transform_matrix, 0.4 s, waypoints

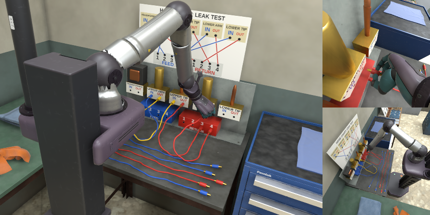R 650 -163 124, 40 15 -90, -1 -98 -17, 3, tips 18 33 106, 19 58 108, 6 45 63, -10 43 56, -22 41 51. Base. Camera -553 -469 802, 80 36 -47, 44 -90 5
matrix: 0.915 -0.014 0.404 0.650 -0.083 -0.985 0.153 -0.163 0.396 -0.173 -0.902 0.124; gripper: 0.003; thumb: 0.018 0.033 0.106; index: 0.019 0.058 0.108; middle: 0.006 0.045 0.063; ring: -0.010 0.043 0.056; little: -0.022 0.041 0.051
base: 0.000 0.000 0.000

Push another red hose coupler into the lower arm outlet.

matrix: 0.913 -0.023 0.406 0.656 -0.091 -0.984 0.150 -0.163 0.397 -0.174 -0.901 0.115; gripper: 0.000; thumb: 0.020 0.053 0.094; index: 0.022 0.039 0.096; ring: -0.010 0.044 0.056; little: -0.021 0.040 0.051
